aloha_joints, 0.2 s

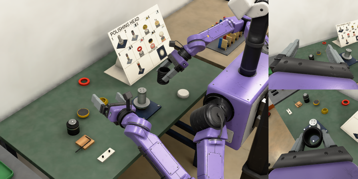R joints 97 56 85 134 58 50 17, 435 -15 185, 39 64 -66, 85 -52 0, 58. L joints 130 139 75 142 94 43 -51, 410 397 331, 94 -32 -7, -33 -89 -32, 94. Torso joints 717. Base. Camera -302 1155 1215, 47 -61 -63, -79 -62 1
[2.261, 2.423, 1.315, 2.476, 1.649, 0.753, -0.891, 1.00, 1.701, 0.974, 1.480, 2.345, 1.018, 0.876, 0.290, 0.61, 0.717, 0.000, 0.000, 0.000]

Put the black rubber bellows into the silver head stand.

[2.262, 2.421, 1.313, 2.472, 1.650, 0.753, -0.893, 1.00, 1.687, 0.850, 1.481, 2.245, 0.994, 0.871, 0.324, 0.61, 0.717, 0.000, 0.000, 0.000]
